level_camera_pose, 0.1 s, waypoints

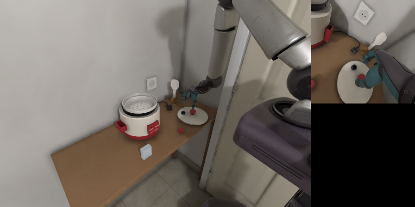R 193 485 774, -6 100 6, -47 -8 88, 58, tips 14 10 125, 24 83 125, 7 84 125, -10 40 66, -22 39 59. Camera 1401, -1 53 85, 100 1 0
R548621443494600506453492588058t500500500i500500500m500500500r500500500l500500500

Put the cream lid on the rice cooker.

R558628450500600500462500592058i500501500
